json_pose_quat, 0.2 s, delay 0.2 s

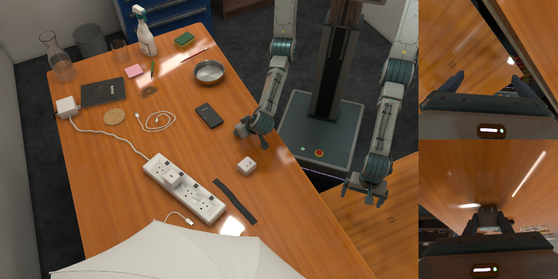R 560 -267 26, -33 -53 -78, 85 -52 0, 44. L 725 240 36, 0 0 -100, 0 -100 0, 110. Camera 1492 96 1282, -53 -30 -79, -38 92 -9
{"right": {"position": [0.560, -0.267, 0.026], "rotation": [0.160, 0.823, 0.461, -0.290], "gripper": 0.044}, "left": {"position": [0.725, 0.240, 0.036], "rotation": [0.000, -1.000, 0.000, 0.001], "gripper": 0.110}}

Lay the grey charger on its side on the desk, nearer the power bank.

{"right": {"position": [0.560, -0.266, 0.027], "rotation": [0.164, 0.823, 0.459, -0.291], "gripper": 0.067}, "left": {"position": [0.724, 0.240, 0.035], "rotation": [0.001, -1.000, 0.000, 0.001]}}
